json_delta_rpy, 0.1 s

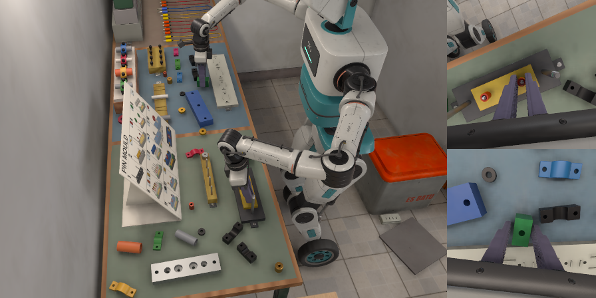R 512 -280 25, 0 0 -100, -12 -99 0, 40. L 393 385 45, -25 5 -97, 18 98 0, 15. Base. Camera 550 1162 1110, -6 -68 -73, -100 9 0

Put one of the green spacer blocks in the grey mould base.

{"right": {"position": {"x": -0.3, "y": 0.6, "z": 0.0}}, "left": {"grip": 0.00}}
